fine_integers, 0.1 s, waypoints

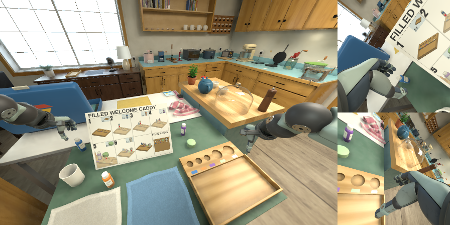R 450 -379 996, 0 0 -100, 92 -38 0, 81, tips 13 -10 103, 18 89 104, 3 90 105, -11 90 102. L 558 417 1009, -2 0 -100, -100 -9 2, 53, tips 13 -7 105, 18 -73 105, 3 -74 105, -10 -73 102. Base. Head -5 34. Camera 141 -8 1386, 82 -7 -57, -9 -100 0
44997,-37861,99578,-26102,-17445,68,8060,1254,-1035,10329,1774,8898,10428,331,8962,10528,-1054,8989,10218,55782,41708,100936,23129,-21065,-229,5339,1291,-722,10460,1763,-7274,10499,346,-7368,10527,-1044,-7299,10215,0,0,0,-882,5992

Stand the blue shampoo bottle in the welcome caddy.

44987,-37893,99564,-26044,-17389,6,8060,1251,-1032,10330,1776,8897,10428,329,8961,10529,-1056,8988,10219,57984,43882,98912,23123,-21079,-241,3982,1286,-2153,10362,1761,-6549,10535,346,-6914,10525,-1043,-7075,10214,11,6,0,-882,5992
